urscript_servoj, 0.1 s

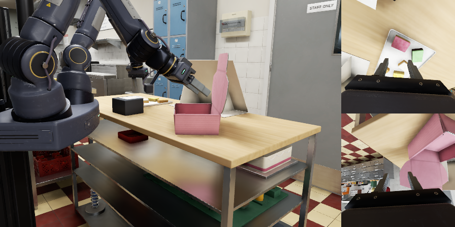R joints -55 47 -66 124 -48 -40 48, 536 -129 1011, 77 27 -58, -33 94 0, 53. L joints 27 18 -32 105 -4 29 6, 308 574 939, 13 20 -97, -86 51 -1, 53. Torso joints 549. Base. Camera 400 -917 1103, 5 98 -20, 100 -5 1
servoj([-0.9644, 0.8151, -1.1433, 2.1661, -0.8398, -0.6907, 0.8333]) # right
rq_move(132) # right
servoj([0.4628, 0.3189, -0.5599, 1.8269, -0.0638, 0.5108, 0.1015]) # left
rq_move(131) # left
set_torso([0.549])
set_base([0.000, 0.000, 0.0000])

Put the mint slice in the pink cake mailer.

servoj([-0.9634, 0.8153, -1.1429, 2.1654, -0.8400, -0.6906, 0.8340]) # right
servoj([0.5891, 0.3546, -0.5770, 1.7676, 0.0157, 0.5159, 0.0867]) # left
